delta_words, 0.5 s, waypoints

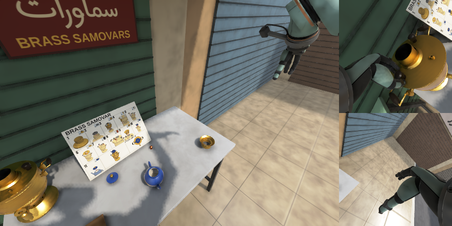R 386 167 453, 0 100 0, 81 -1 59, 81, tips 13 -10 103, 18 89 104, 3 90 105. L -661 498 216, 0 100 0, 27 0 -96, 28, tips 15 -19 104, 20 -60 106, 5 -59 105. Base. Camera 744, 0 60 80, 100 -1 0

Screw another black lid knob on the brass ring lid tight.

R left 1 tipaway 0t500500500 L left 1 down 1 tipaway 0 close 10t498496500i500507500m500504501 B500500500
